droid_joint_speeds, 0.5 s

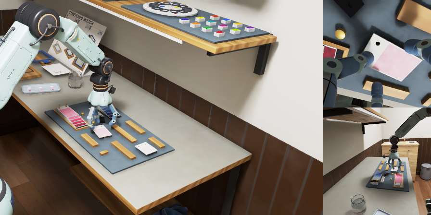R joints -18 26 100 -4 47 111, 466 153 50, 0 0 -100, -1 -100 0, 56, tips 0 -14 146, 41 23 146, -41 24 147. Torso joints 274. Base. Camera -144 -1111 833, 53 72 -44, 83 -54 10

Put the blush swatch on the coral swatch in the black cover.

[0.00, 0.05, 0.02, 0.00, -0.06, 0.01, 0.61, 0.000, 0.000, 0.000, 0.000, 0.000, 0.000, 0.000, 0.000, 0.000, 0.000, 0.000, 0.000, 0.000]
